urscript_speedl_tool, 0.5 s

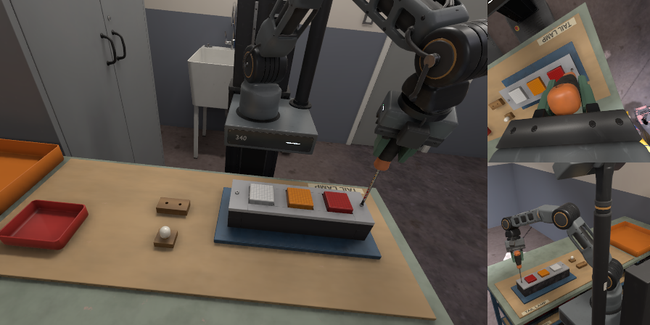R 295 222 387, 11 94 32, 94 1 -35, 33. Base. Camera 461, 5 58 81, 100 -8 0

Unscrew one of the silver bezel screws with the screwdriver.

speedl(in_tool([0.004, 0.006, -0.015, 0.34, -0.01, -0.89]), a=5)
rq_move(252)
set_base([0.000, 0.000, 0.000])
